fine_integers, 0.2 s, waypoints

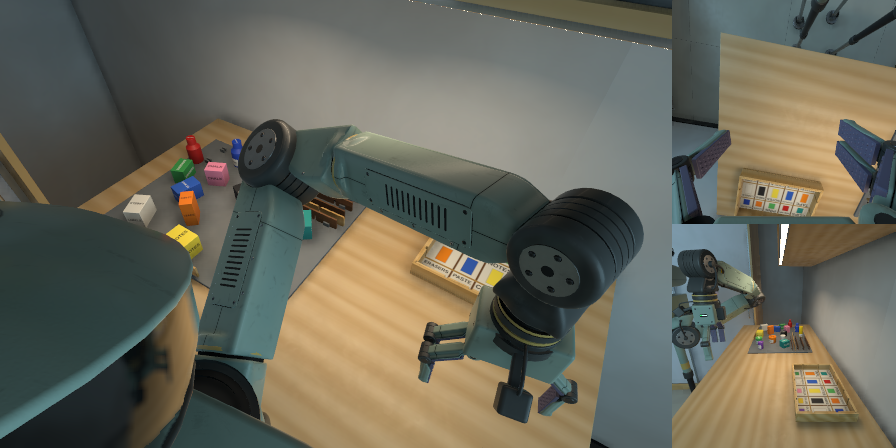R 410 -258 212, 0 0 -100, 0 100 0, 120. Base. Camera 169 -169 677, 65 26 -71, 37 -93 0
40995,-25816,21222,-2,-31369,21,11992,0,0,0

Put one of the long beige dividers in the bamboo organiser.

40766,-25821,21344,-5,-31414,9,11997,2226,82,207
